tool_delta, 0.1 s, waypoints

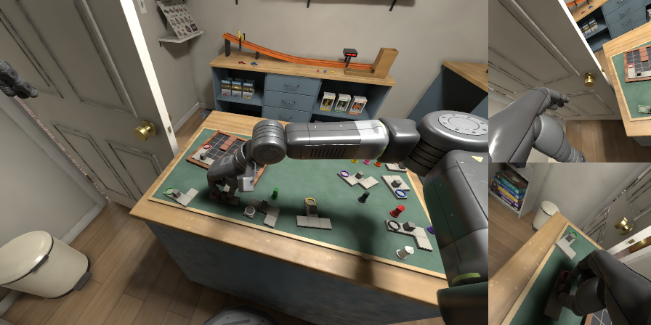R -52 425 308, 0 100 0, -96 0 28, 6, tips 15 32 125, 16 63 125, 7 44 74, -10 41 66, -22 39 60. L -373 139 257, 0 100 0, 14 0 -99, 96, tips 15 12 123, 21 -106 124, 4 -106 125, -13 -107 122, -28 -104 102. Base. Camera 1329, 1 70 71, 100 -1 0

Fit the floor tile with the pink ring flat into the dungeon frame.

R500500502500500500497t500503500i500498500m500500500r500500499l500500500 L500500500500500500500 B500500500
